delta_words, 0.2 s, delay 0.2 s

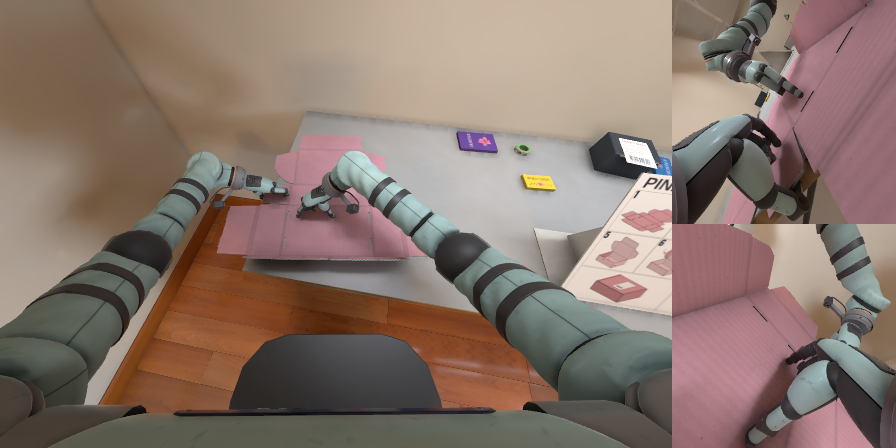R -59 571 379, -1 100 1, -100 -1 0, 60, tips 13 -11 103, 13 88 104, 5 37 63. L -176 584 453, 34 92 20, -94 33 9, 29, tips 13 -11 90, 13 -68 91, 5 -37 62. Base. Head 0 52. Camera 582, 0 85 52, 100 0 0

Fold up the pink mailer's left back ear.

R right 1 down 10 near 1 tipaway 0 close 15t504516504i501486503m500500500 L right 29 up 44 tipnear 4 ccw 1 tipleft 4t500500500i500500500m500500500
